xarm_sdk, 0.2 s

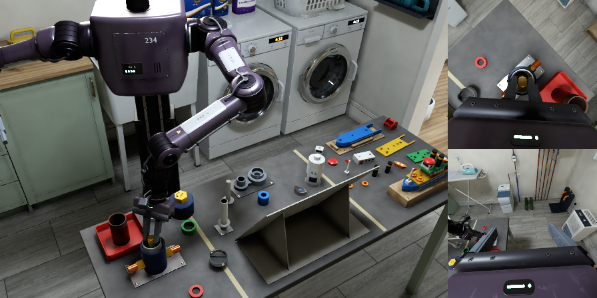R 511 -384 476, 78 35 -52, 41 -91 0, 110. L 548 -1 138, 34 -16 -93, -42 -91 0, 21. Base. Camera 1372 111 1107, -78 9 -62, 11 99 1
right.set_servo_cartesian([510.6, -384.1, 476.3, 179.7, -58.5, 24.7])
right.set_gripper_position(850)
left.set_servo_cartesian([547.6, -0.6, 138.5, 179.9, -22.0, -25.0])
left.set_gripper_position(163)
base.move(0.0, 0.0, 0.0)

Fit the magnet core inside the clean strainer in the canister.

right.set_servo_cartesian([510.6, -384.0, 476.4, 179.7, -58.4, 24.7])
left.set_servo_cartesian([547.3, 0.0, 137.0, 180.0, -21.9, -25.0])
left.set_gripper_position(449)
base.move(0.0, 0.1, 0.0)
